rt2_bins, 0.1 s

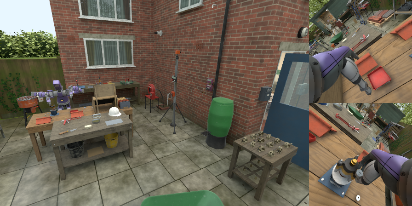R 499 -155 976, 0 0 -100, 99 15 0, 24, tips 14 27 124, 24 67 125, 6 65 125, -10 41 58. L 498 253 1097, 0 0 -100, -100 0 0, 72, tips 15 12 123, 15 -106 124, 6 -44 74, -10 -40 66. Base. Camera 4046 598 2097, -86 39 -34, 41 91 1

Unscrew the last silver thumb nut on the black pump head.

0 128 128 128 128 128 128 184 128 128 128 128 128 128 128 129 128 128 128 128 128 128 128 128 128 128 64 128 128 128 128 128 128 128 128 128 128 128 128 128 128 128
